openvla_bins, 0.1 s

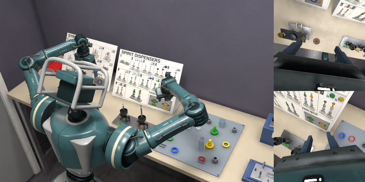R 153 41 1769, -1 38 93, 99 -15 7, 48. L -284 -109 1862, 7 78 62, 85 28 -45, 110. Base. Camera 2175, -7 -78 -62

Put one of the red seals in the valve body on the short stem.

146 131 130 127 122 123 111 128 128 128 128 128 128 255 128 128 128
